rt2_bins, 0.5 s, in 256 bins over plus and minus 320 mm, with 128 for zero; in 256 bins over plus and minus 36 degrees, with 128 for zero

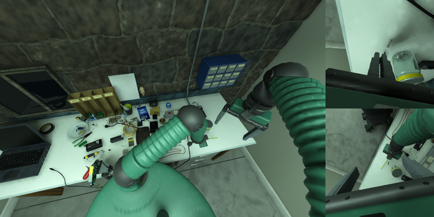R 448 -46 1267, 0 0 -100, 0 100 0, 110. L 554 1 867, 52 -19 -83, 62 76 21, 5. Base. Head 39 52. Camera 93 47 1691, 48 38 -79, 62 -78 0

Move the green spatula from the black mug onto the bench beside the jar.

0 128 128 128 128 128 128 0 132 124 116 127 128 128 241 128 128 128 128 128
